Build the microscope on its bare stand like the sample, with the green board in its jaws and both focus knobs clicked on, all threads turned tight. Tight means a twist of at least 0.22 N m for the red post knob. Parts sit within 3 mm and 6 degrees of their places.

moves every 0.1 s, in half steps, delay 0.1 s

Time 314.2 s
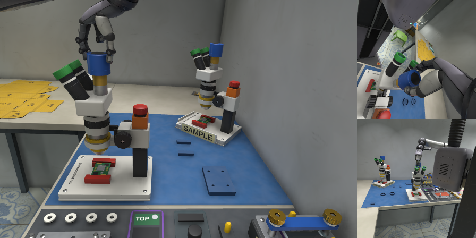C524 R461523374500600502410499543044t511511604i520567605m505568605r492536547e473490294

hold
Rt501498500i500502500m500502500r500499503
R498494502t501496500i500504500m500503500r500498505
R498478502t501496500i500505500m500504500r500498506
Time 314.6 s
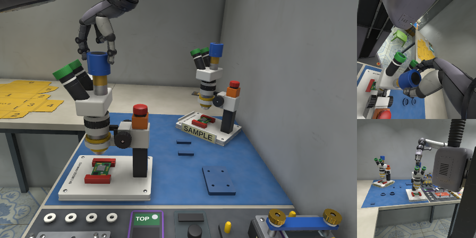C524 R461523374499600502410498543051t512508604i520571606m505571605r492535550e473490294

R500458500r500499505
R504432498
R512414493r500500502
R529408488t500499500
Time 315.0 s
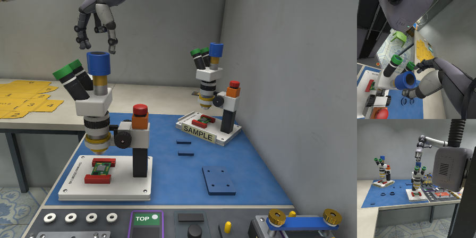C524 R462514374500600502410499543057t512505604i520575606m505574605r492534554e473487295

R543416484r500500501
R543434484
R533450488
R520468493
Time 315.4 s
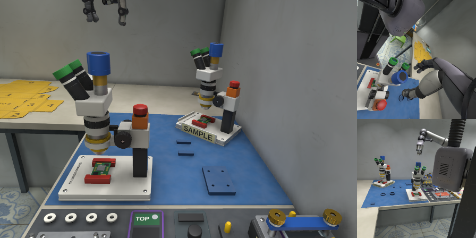C524 R469502371499600503410498544058t512504604i520575606m505574605r492534555e472483297

R510478497
R504488500
hold
hold
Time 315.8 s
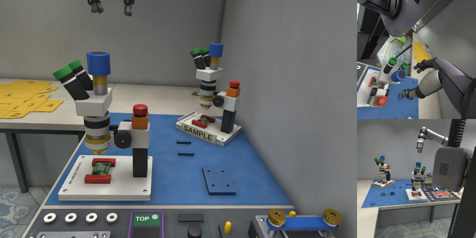C524 R471499371499600502410498543058t512504604i520575606m505574605r492534555e472482297

hold
hold
hold
hold
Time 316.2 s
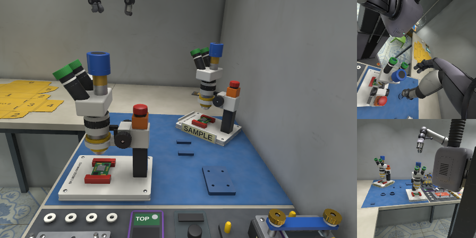C524 R471499371499600502410498543058t512504604i520575606m505574605r492534555e472482297

hold
hold
hold
hold
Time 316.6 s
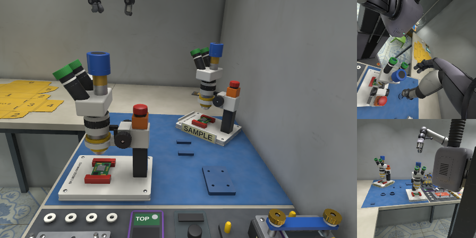C524 R471499371499600502410499543058t512504604i520575606m505574605r492534555e472482297

done
